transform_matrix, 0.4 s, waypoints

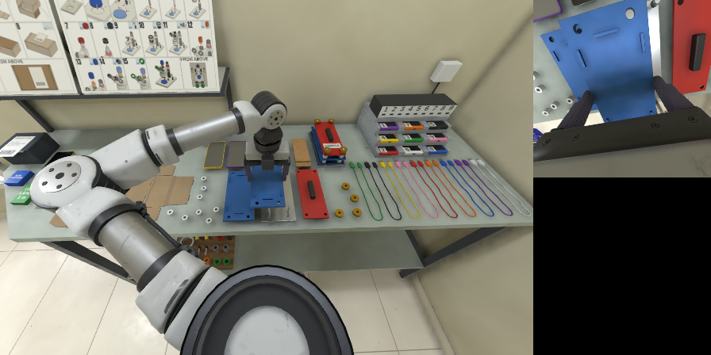R 639 1 112, 0 1 -100, 3 -100 -1, 96. Base. Head 0 50. Camera 247 0 575, 64 0 -77, 0 -100 0
matrix: 0.999 0.032 -0.003 0.639 0.032 -0.999 0.012 0.001 -0.002 -0.012 -1.000 0.112; gripper: 0.096
base: 0.000 0.000 0.000
head: 0.003 0.873

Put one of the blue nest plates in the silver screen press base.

matrix: 0.999 0.032 0.000 0.647 0.032 -0.999 0.000 -0.035 0.000 0.000 -1.000 0.104; gripper: 0.086
head: 0.006 0.872
